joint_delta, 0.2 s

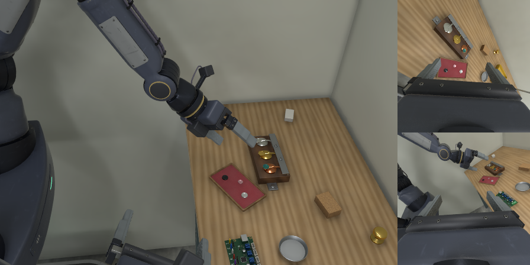R joints 19 26 -11 107 52 79 64, 423 -194 240, 13 93 -34, 89 -26 -38, 110. L joints -30 47 -27 109 0 -12 54, 586 113 120, 68 -12 -72, 48 -67 56, 110. Torso joints 538. Camera 437 -515 744, 8 72 -68, 99 -11 0

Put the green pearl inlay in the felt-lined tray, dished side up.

L504510502466501549500460
